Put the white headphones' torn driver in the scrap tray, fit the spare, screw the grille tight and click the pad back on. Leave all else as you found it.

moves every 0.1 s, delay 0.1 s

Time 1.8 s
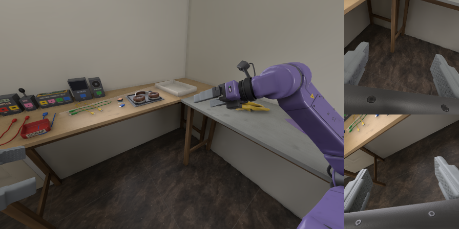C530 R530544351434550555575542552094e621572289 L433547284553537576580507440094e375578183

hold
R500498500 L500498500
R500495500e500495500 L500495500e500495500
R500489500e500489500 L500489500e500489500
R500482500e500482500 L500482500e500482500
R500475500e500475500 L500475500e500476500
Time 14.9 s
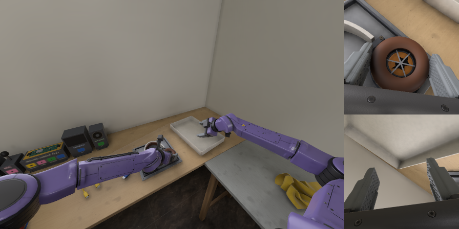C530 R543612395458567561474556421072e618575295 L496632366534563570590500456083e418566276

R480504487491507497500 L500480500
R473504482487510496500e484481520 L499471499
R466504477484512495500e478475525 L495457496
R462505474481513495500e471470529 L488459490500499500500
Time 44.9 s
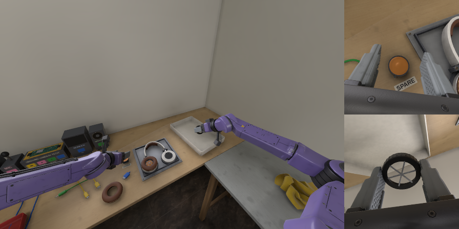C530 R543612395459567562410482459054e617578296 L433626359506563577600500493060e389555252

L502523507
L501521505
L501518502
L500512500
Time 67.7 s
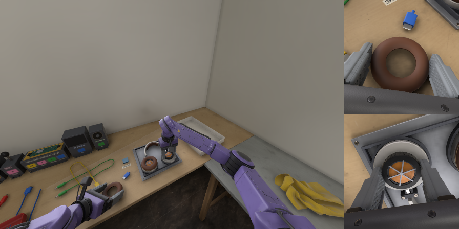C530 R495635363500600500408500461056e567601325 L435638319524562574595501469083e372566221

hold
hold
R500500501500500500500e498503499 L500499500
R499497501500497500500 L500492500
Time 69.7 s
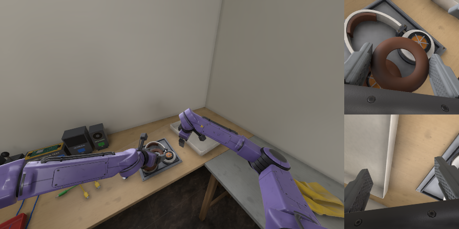C530 R522617381502590543451539422094e590591320 L482619355531564571591500459083e405550264

R537494524518483494500e538496474 L543514532e544517526
R536493523518482494500e539491471 L527521520e528519518
R536493523518482495500e538485469 L513524511e515518512
R534493522518483495500 L504519504
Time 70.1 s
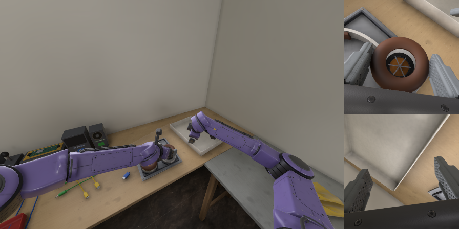C530 R533615388498580560468556424094e601591312 L495623364534564569590500457083e420554273

R532494520516484496500
R526495516513487496500 L500505500
R520495512510490497500
hold
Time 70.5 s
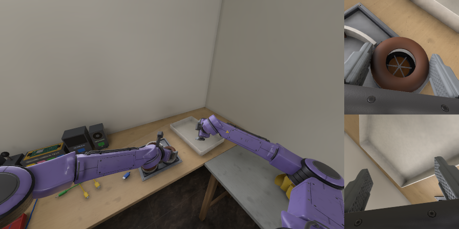C530 R542613395490570571482569430094e611587303 L496627365534564569590500456083e421557275

hold
R502499501502499500500
hold
hold
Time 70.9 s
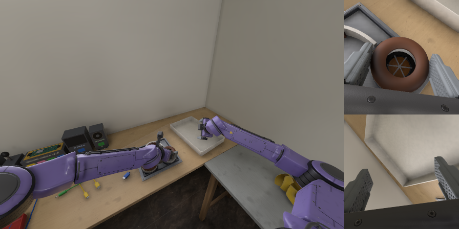C530 R544613396488567573486572432094e614585301 L496627365534564569590500456083e422557275

R500500500500500500500
L500501500
L500505500
L500510500
L500513499
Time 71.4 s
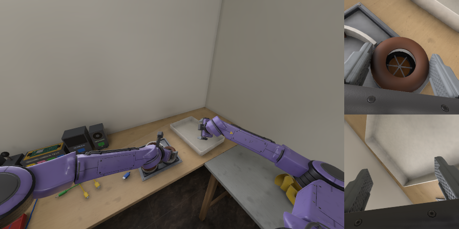C530 R544613396488567573486572432094e614585301 L496627365534564569590500456083e422558275

L500515499
L500514500
L500513500
L500512500
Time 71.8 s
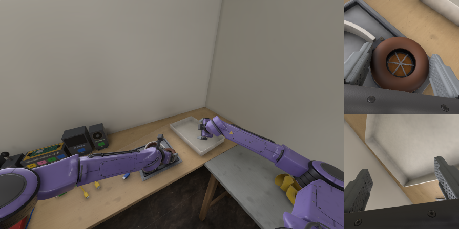C530 R544613396488567573486572432094e614585301 L496631365534564569590500456083e421560276

L500513500
L499516500
L499519500
L499520500498500500500
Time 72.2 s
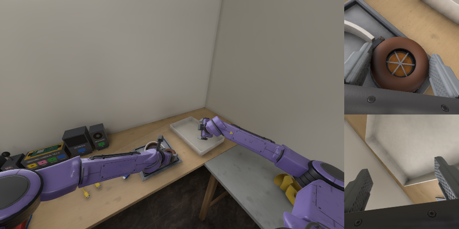C530 R544612396488567574486572432094e614586302 L496632366534562571590501456083e421563277

L499519500
L500514500
L500509500
L500504500
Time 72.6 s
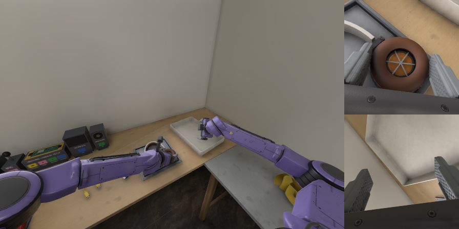C530 R544612396488567574486572432094e614586302 L496632367534561572590501456083e420564278

L500499500
L500498500
hold
hold
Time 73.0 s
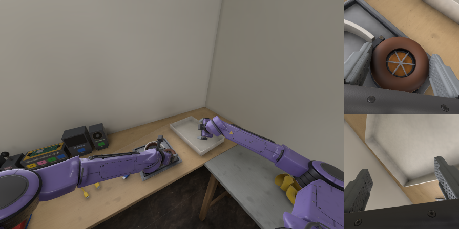C530 R544613396488567573486572432094e614585301 L496632365534563570590500456083e421562276

hold
hold
L500499499500500500511
hold
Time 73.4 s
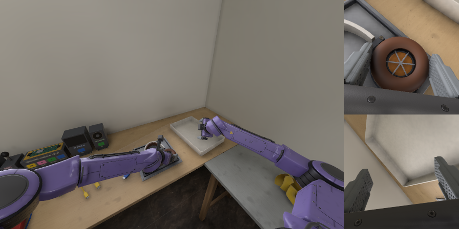C530 R544613396488567573486572432094e614585300 L496632365534563570590500456083e421561276

hold
L499500500
R500500500 L499496500
L500489500
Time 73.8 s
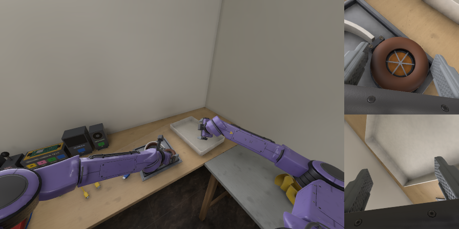C530 R544613396488567573486572432094e614585301 L496632365534563570590500456094e421561276

L498479498
L494472495
L485466489
L474463481
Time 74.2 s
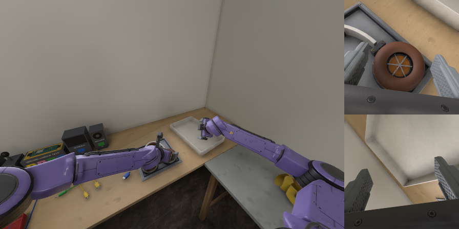C530 R544613396488567573486572432094e614585300 L495626364534563570590500456094e421558275

L465461474
L459461469e462466463
L457461468e463467460
L459463469
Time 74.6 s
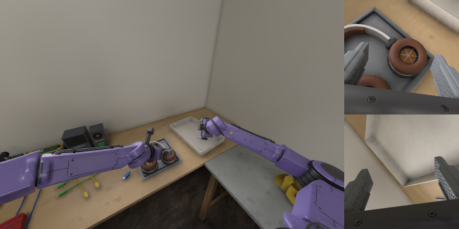C530 R545613396488567573486572432094e614585301 L485614357534563570590500456094e412549267

L464468473
L472475478
L481484485
L489491492
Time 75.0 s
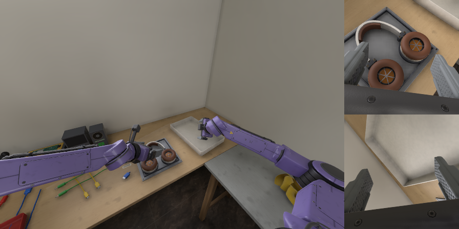C530 R545613396488567573486572432094e614585301 L475605349534563570590500456094e402541255

hold
hold
hold
hold
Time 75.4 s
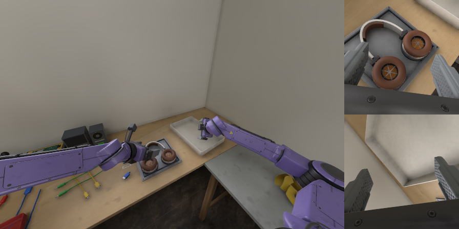C530 R545613396488567573486572432094e614585300 L473603348534563570590500456094e400540252

hold
hold
hold
hold
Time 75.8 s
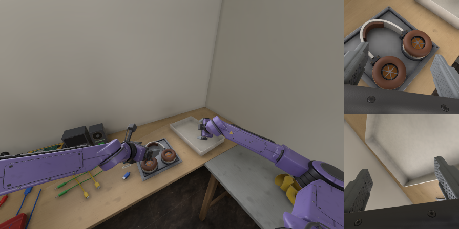C530 R544613396488567573486572432094e614585301 L473603348534563570590500456094e400540252

hold
hold
hold
hold
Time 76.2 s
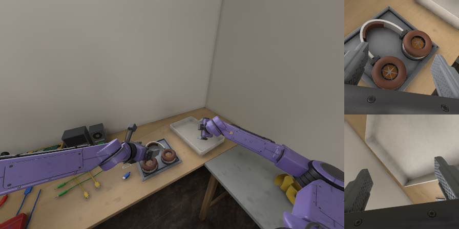C530 R544613396488567573486572432094e614585301 L473603348534563570590500456094e400540252

done
